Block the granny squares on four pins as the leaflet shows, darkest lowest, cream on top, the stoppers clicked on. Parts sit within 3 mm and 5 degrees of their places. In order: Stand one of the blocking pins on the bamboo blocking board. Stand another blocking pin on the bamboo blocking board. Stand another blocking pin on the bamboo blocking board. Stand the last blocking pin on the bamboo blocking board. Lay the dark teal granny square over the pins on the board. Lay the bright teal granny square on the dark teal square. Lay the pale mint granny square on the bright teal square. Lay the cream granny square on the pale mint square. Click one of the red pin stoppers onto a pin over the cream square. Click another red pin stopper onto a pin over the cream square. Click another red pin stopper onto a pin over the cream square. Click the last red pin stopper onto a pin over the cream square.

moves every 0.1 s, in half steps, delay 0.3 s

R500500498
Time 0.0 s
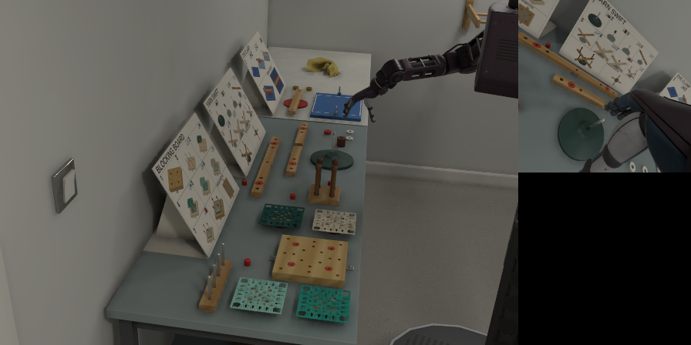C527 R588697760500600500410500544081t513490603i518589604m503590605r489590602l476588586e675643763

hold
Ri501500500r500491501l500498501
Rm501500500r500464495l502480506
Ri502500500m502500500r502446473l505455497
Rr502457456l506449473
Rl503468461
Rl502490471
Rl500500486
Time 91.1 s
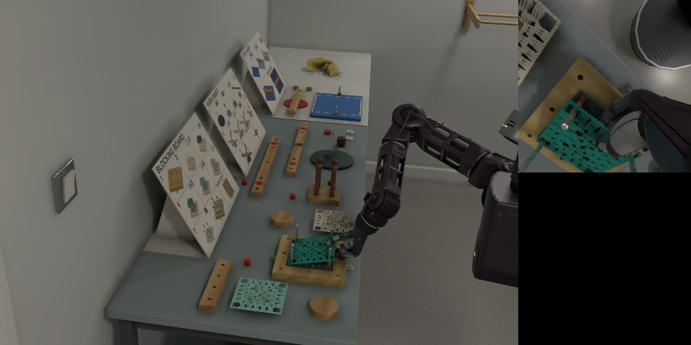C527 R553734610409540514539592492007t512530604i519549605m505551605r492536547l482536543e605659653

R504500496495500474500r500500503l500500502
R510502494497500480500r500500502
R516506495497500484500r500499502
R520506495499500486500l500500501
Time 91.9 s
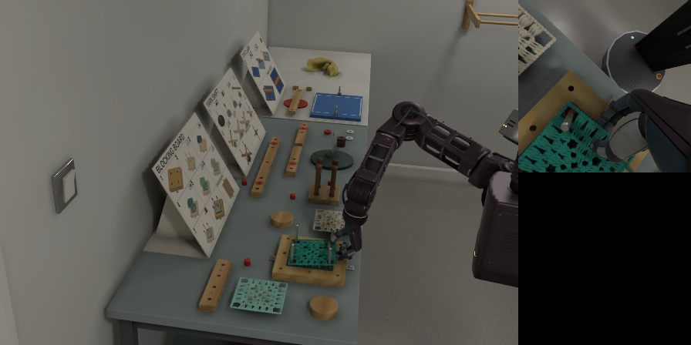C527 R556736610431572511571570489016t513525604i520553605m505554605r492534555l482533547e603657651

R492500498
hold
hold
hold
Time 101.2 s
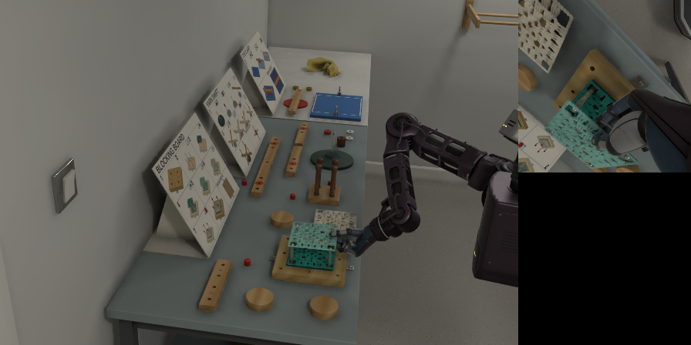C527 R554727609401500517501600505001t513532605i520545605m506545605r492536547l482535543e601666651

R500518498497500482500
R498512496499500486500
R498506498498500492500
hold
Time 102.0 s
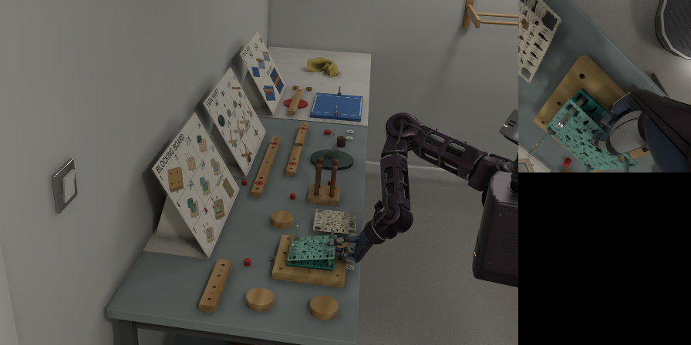C527 R554734609403516517516599502001t514531605i520545605m506544605r492536547l482535543e601665652

R494496500493500478500t500498500i500502500m500502500
R492496500491500470500t500496500i500504500m501504500
R494496500490502465500t500493500i500508500m500510500r500500501l500500501
R494496498490502463500t500494500i500507500m500511500r500497503l500500503
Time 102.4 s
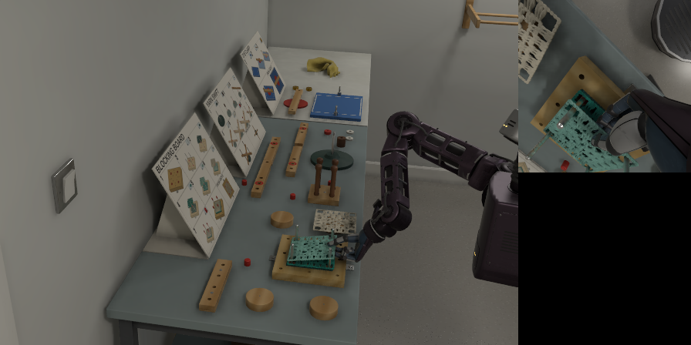C527 R554734609403520516521598501002t513530605i520546606m506544606r492536547l482535543e602664652

R496498498490500461500t499498500m500511500r500499505l500499503
R498500498492500460500t499500499i500501500m499510501r500499503l501498504
R500502498494500464500m499509502r500500502l500499503
R504502496495500470500m499509502r500500502l500500501
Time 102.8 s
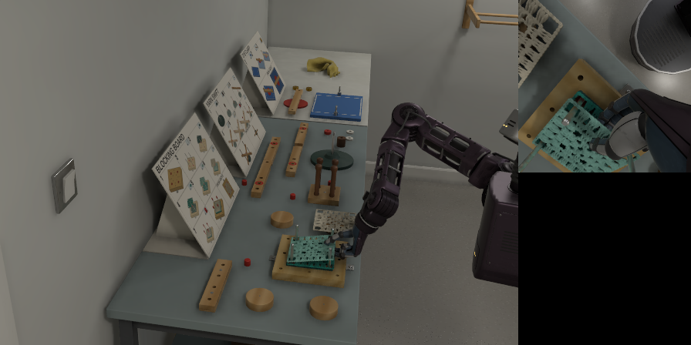C527 R553734610411543515542590494014t513524605i520552605m506549604r492535548l481535544e604657651

R508504496497500476500l500500501
R516504495499500480500m500504501r500500502l500500501
R520504495499500484500m500502502r500500502
R518504495499500488500l500500501
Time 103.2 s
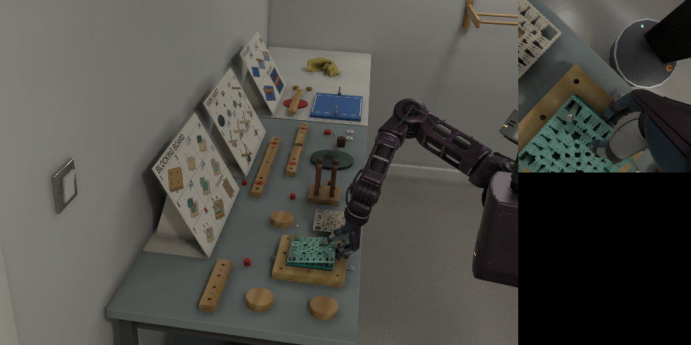C527 R553734609424564512563577489018t513524604i520554605m505556604r492534552l482534548e604655650

R512504497498500492500m501497500r500500502l501499502
Rm501495499
R496500500
R492500500
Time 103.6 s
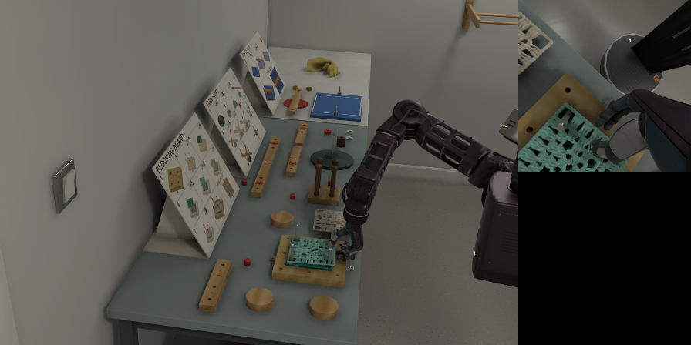C527 R557735609433573511572568488019t513525604i520554605m505559606r492534554l481533549e603656650

hold
Rm500499500
hold
hold
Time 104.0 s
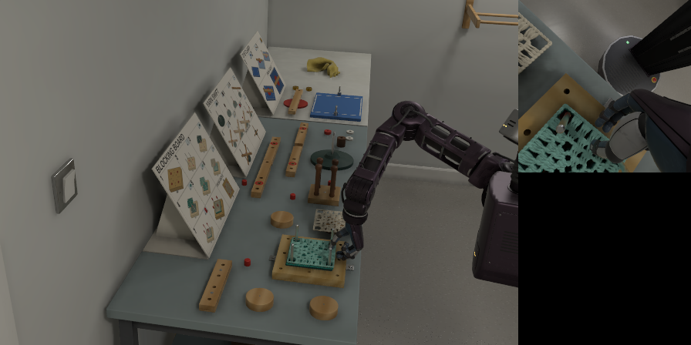C527 R557736609434574511573567488017t513524604i520554605m506555605r492534556l482533550e603656650

R500498498t500501500
R502498498t500499500i500502500m500502500
R512492497502500504500e506484500
R526486499502500510500
R535482518501500512500
R542486540502500510500
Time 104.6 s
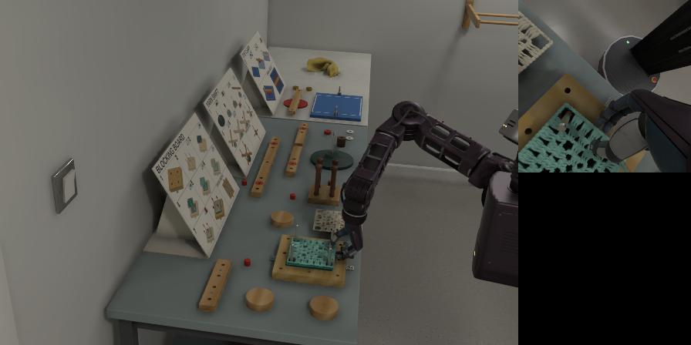C527 R557736609434574511573567488017t513524604i520554605m506555605r492534556l482533550e603656650

R539490568502500506500e565510567
R536494586502500504500e578526578
R536496594502500504500e590538580
R535496596502500504500e597538573
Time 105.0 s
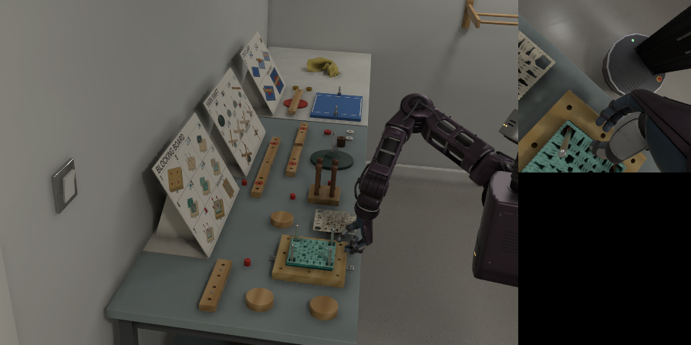C527 R563733613429569511568572489019t512524604i520555605m506556605r492534556l482533550e609652655

R536496594502500504500e599540561
R534496594502500504500e604540553
R532496588
R530498582502502502500
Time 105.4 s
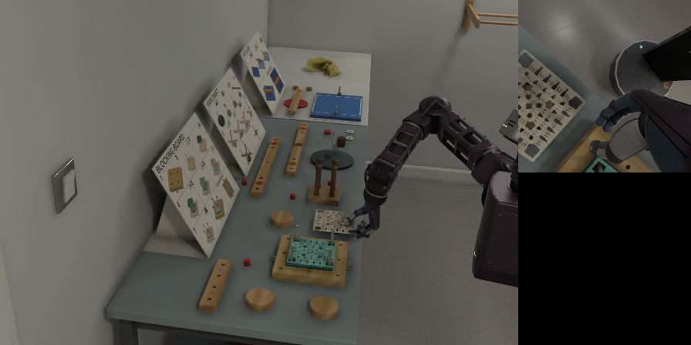C527 R571732634426567511566575489019t512523604i520555605m506556605r492534556l482533550e627659670

R521498559502502502500
R514498539
R505498518
hold
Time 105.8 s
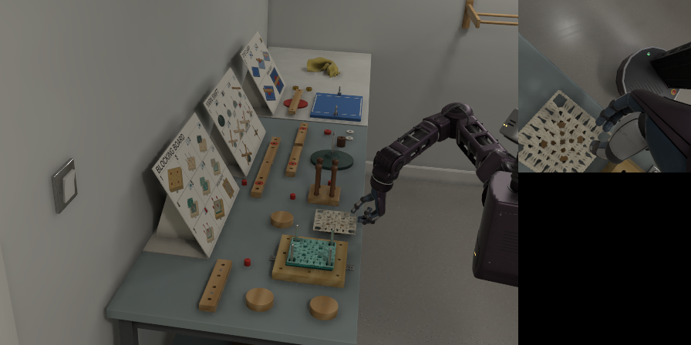C527 R577731652425565512564576489019t512523604i520555605m506556605r492534556l482533550e646666679

hold
hold
hold
hold
R500498496
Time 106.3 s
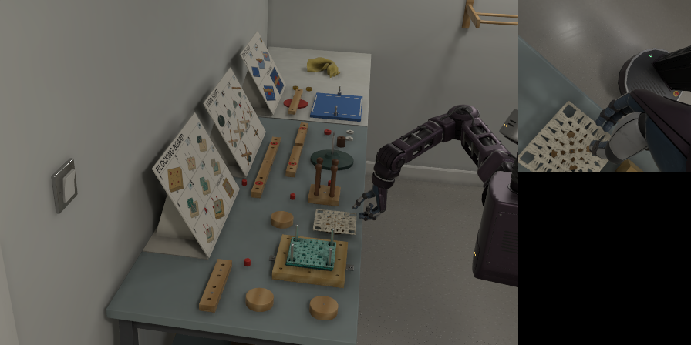C527 R578731656425565512564576490019t512523604i520555605m506556605r492534556l482533550e651668680

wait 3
R498514498500498502500
R498530500
R500536500500498500500e500526504
R500532500e496522502
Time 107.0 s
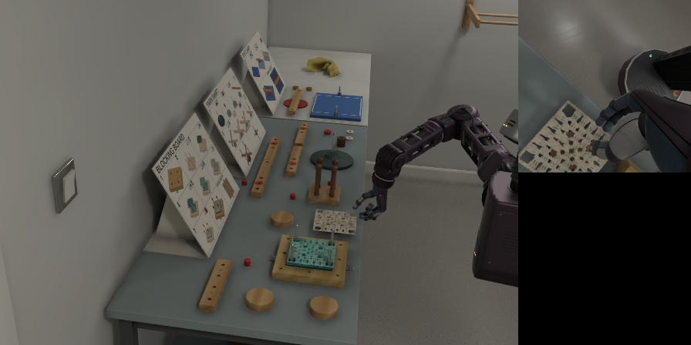C527 R578731656425565512564576490019t512523604i520555605m506556605r492534556l482533550e651668680

R498528500
R494526500
R488518499
R480510501
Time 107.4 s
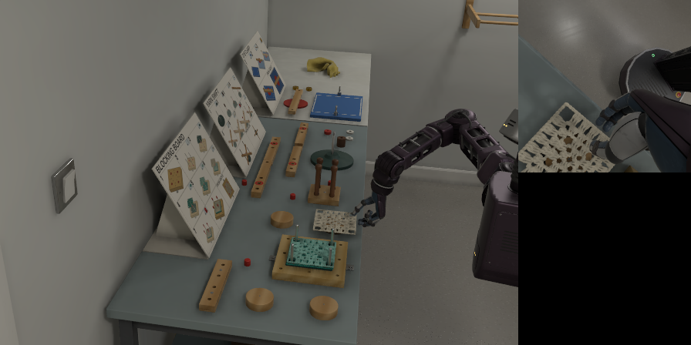C527 R578737656424564511564577490019t512523604i520555605m506556605r492534556l482533550e650671680

R474504501
R474498501502500502500
R484494501502500510500
R496492500503500518500
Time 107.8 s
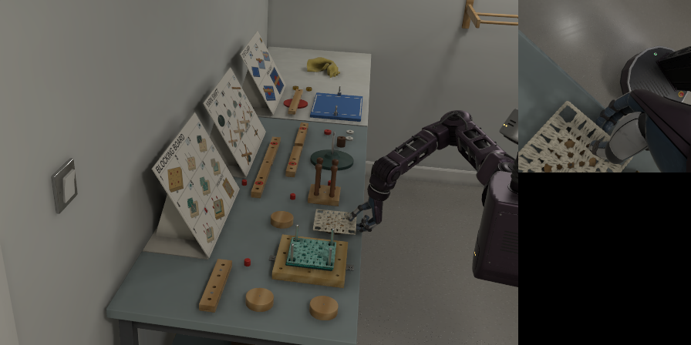C527 R576741656424564511564577490019t512523604i520555605m506556605r492534556l482533550e647672680

R504488498505500528500
R506486498506500534500
R506484496504500534500
R506486496504500532500
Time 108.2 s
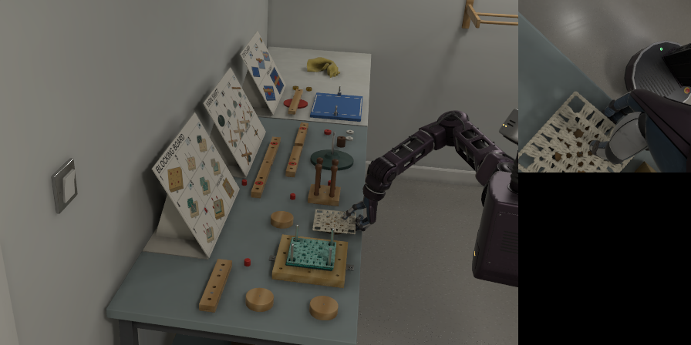C527 R572740657420559512559580491019t512523604i520555606m506556605r492534556l482533550e646673680

R504488496505500526500
R502492498503500518500
R502496498502498510500
hold
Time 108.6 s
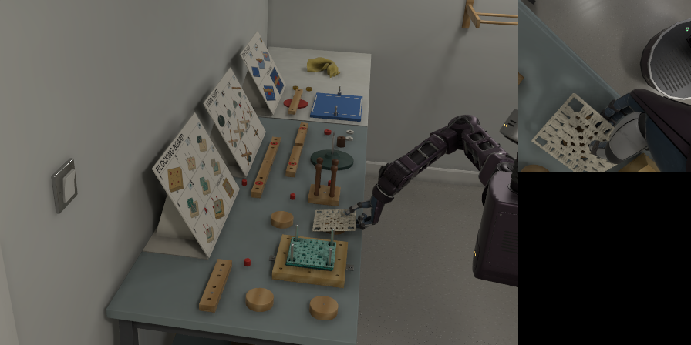C527 R572737657410542514541591494019t512523604i520556606m506556605r492534556l482533550e655677681

R500498498500500500500
hold
hold
hold
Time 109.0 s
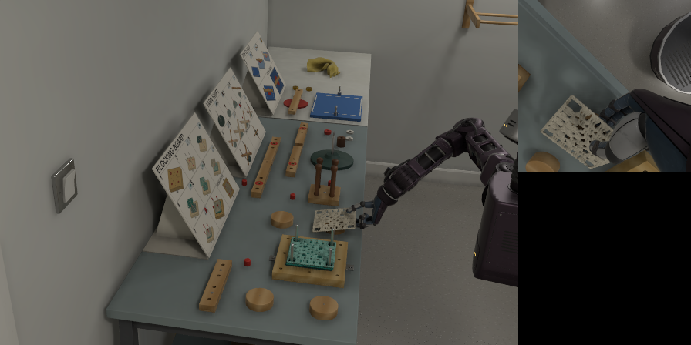C527 R573736657406531514530595496019t512523604i520556606m506556605r492534556l482533550e659678682

R500498498t500502500i500497500m500497500
Rt500505500i500494500m500495500
R500496498t500504500m500495500
R500496498t500504500i500494500m500495500
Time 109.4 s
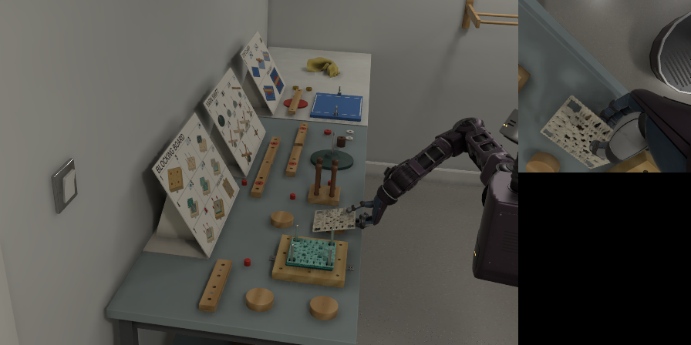C527 R573736657406531514531595496019t512524604i520555606m506556605r492534556l482533550e659678682

Rt500503500i500494500m500495500
R500498498t500503500i500494500m500495500
Rt500504500i500494499m500494499
Rt500504500m500494499
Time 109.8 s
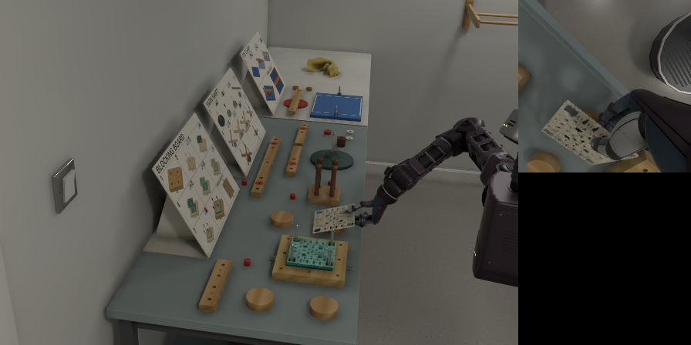C527 R573735657406531514531595496008t513528604i520549606m506550605r492534556l482533550e659678682

Rt500503499i499497499m499499499l500500499
R500492498t501508497i498496498m499498498r500500498l500500498
R500476498t502513495i498494498m499496497
R500454498500500502500r500500497l501500498
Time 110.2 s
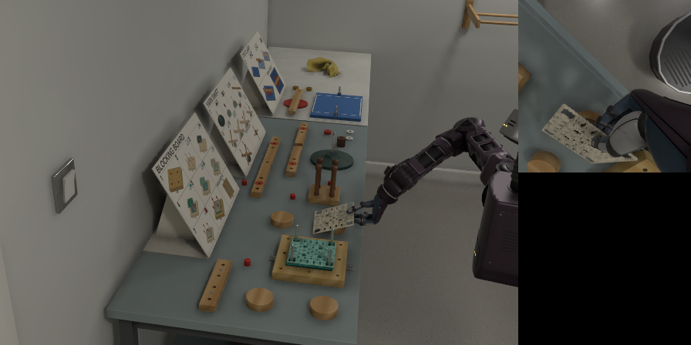C527 R573735657406531514531595496002t512529605i521544606m506545606r492534556l482533550e659678682

R498432496500500506500m500495498l501500498
R488420491500500510500t501511496i498493497r500500498
R473414481501500514500r500500498l500500498
R452426464501502516500e454466496
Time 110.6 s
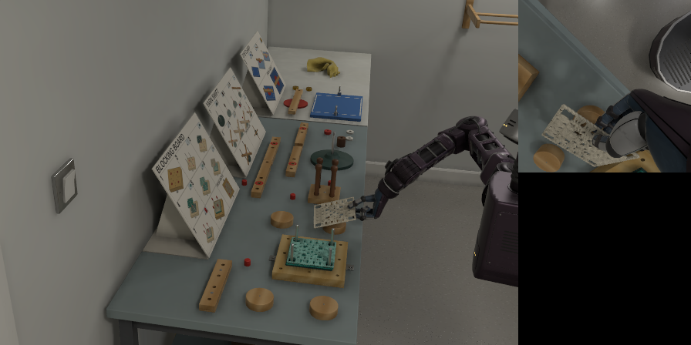C527 R573729657406530514530595495001t513531604i521544606m505545605r492534553l483533548e660677682

R432452447501502516500i498494498r500500498l500500498e422462492
R427474430499502516500e401470483
R438490417499500514500t502511496r500500498l500501498e399482477
R450496408499500514500
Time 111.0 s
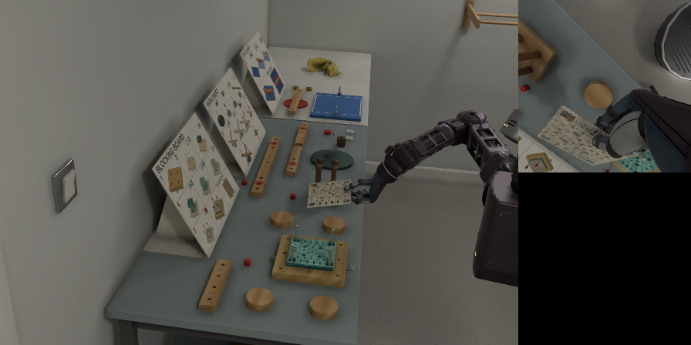C527 R566712652403521515520598495001t512531604i520543605m506545605r492533551l482533546e658672681

R463502400501500514500
R477510395501500514500r500501499l500501499
R493518394499500514500e400504447
R505528402499502514500e405496439
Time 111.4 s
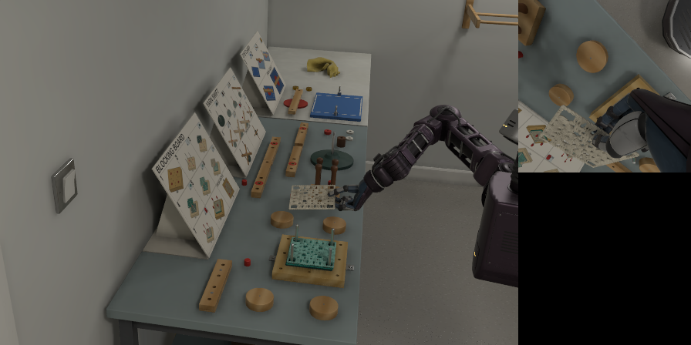C527 R554710635402511515511599495001t512531604i520544606m506545605r492533549l482534544e637667677

R514542415499502514500e411498434
R513546441499500512500r499501499l500501499e433506443
R510542468500500510500e458510464
R505528488e481514485
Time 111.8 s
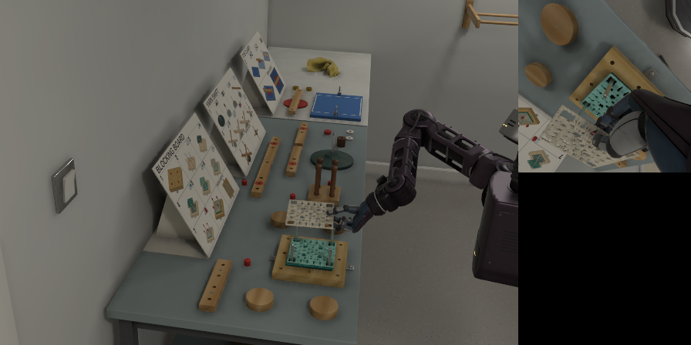C527 R552715615401501516501600495001t512531604i520544606m506545605r492534548l482534543e616667666

R502514496e494512496
Rr500501499e500504500
R502500498
hold
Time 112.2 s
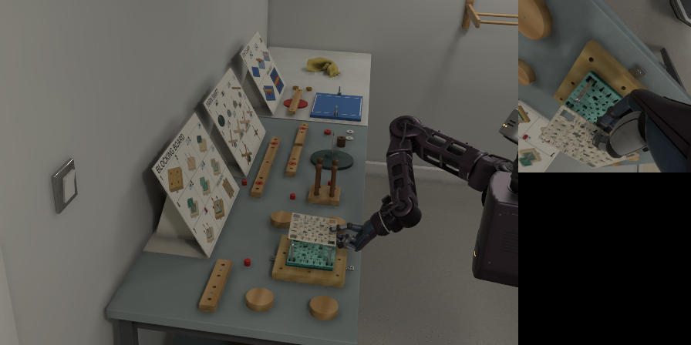C527 R554722609402496517495600495001t512531604i520544606m506545605r491535547l482535542e606670657

hold
R502502498498502496500
R504506498494504492500
R504510496494504490500
R504512498494504492500
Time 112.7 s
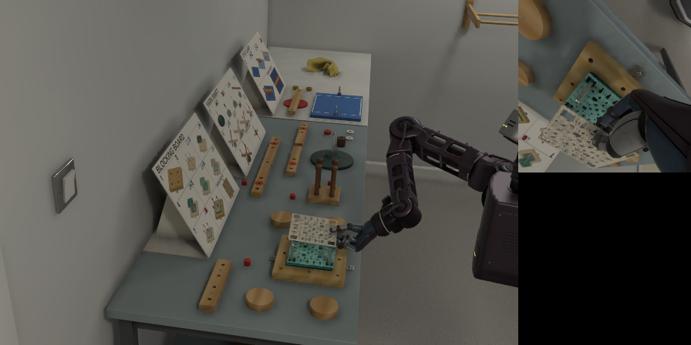C527 R554722609401496517495600495001t512531604i520544606m506545605r491536547l482535542e605670658

R502518498
R502520498
R500520498500500496500
R500516498498500492500
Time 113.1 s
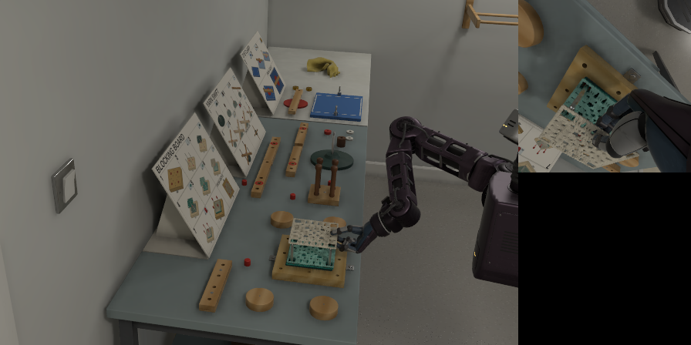C527 R555725609402503520501600491001t512531604i520544606m506545605r491536547l482535542e606670658

R500518498497500484500
R500520498497500478500
R498516498497500480500
R498510496499500486500
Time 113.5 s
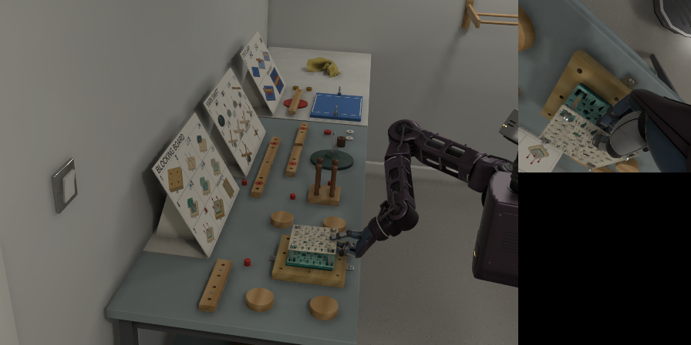C527 R555729609402507520505599490001t512531604i520544606m506545605r491536547l482535542e605673657

R498504498498500492500
hold
hold
hold
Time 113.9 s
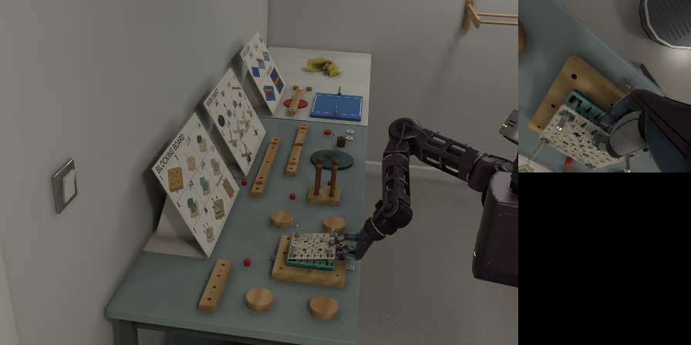C527 R554732609404520520517598488001t512531604i520544606m506545605r491536547l482535542e605671657

hold
R500500498502498494500t501506499i499497499m500498499
R498500500505496488500t500499500i500499500m500499500
R494498500505494478500t500498500i500502500m500502500
R492498502505492472500t500496500i500504500m500505500
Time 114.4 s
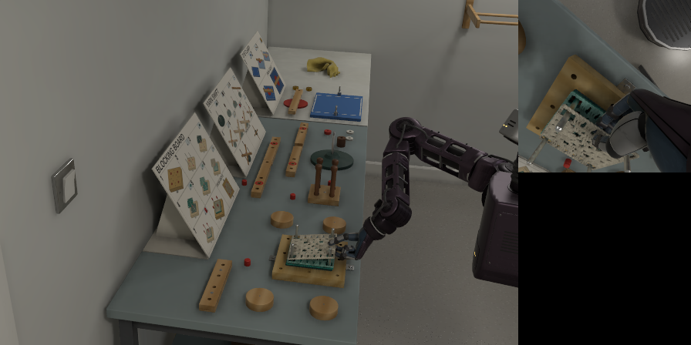C527 R554732609404520519518598488001t512531604i520544606m506545605r491536547l482535542e605671657

R492498500504492466500t500494500i500511500m500510500r500500501l500499501
R494498500502494464500t500494500i500510500m500511501r500498505l500498504
R498500500498498462500t500498500i500506500m500512502r500499504l500499503
R500502498494500462500t500501500i500501499m500512502r500498504l501499505
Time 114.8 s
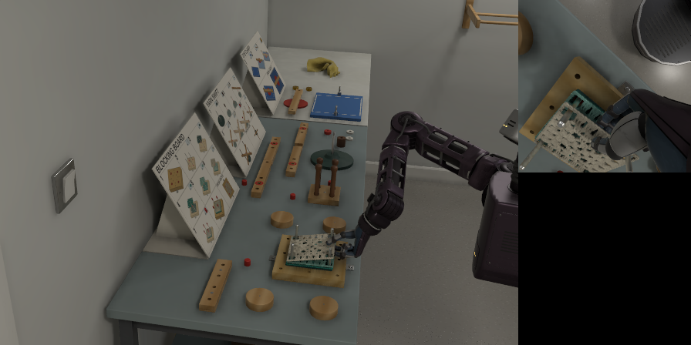C527 R553733609408535516535594492006t512527604i520546606m505545604r491536547l482535542e605666656

R500502498494500466500m500512502r500500504e495486488
R502502498495500472500m500512503l501499503
R508502496497500478500r500500503l500499502
R514502495497500480500m500506503l500500501
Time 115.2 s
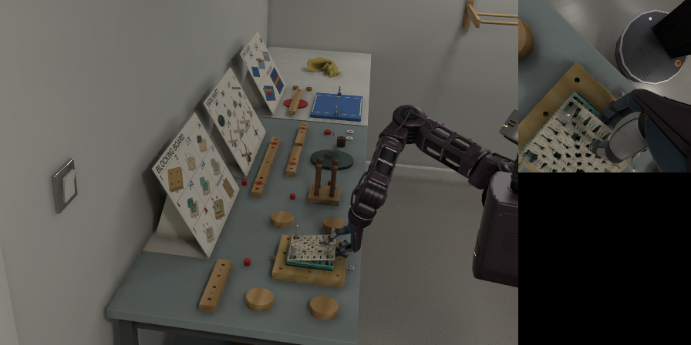C527 R553733609420559513558581491016t512524604i520554605m505552604r492534552l482533547e605660654

R518502495499500484500l500500501
R516502495499500488500m500502502
R510502496500500492500m500495499
Rm500494498
